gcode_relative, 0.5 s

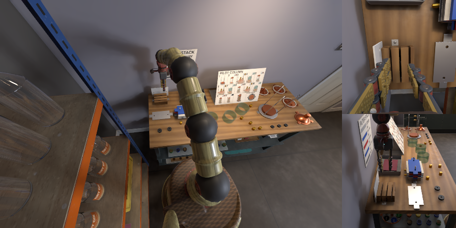R 796 -37 173, -2 0 -100, -98 21 2, 34. Base. Camera 48 167 927, 52 -19 -83, -34 -94 0

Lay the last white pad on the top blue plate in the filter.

G91 G1 X60.9 Y37.0 Z1.0 A0.0 B0.0 C-0.1 S20.9
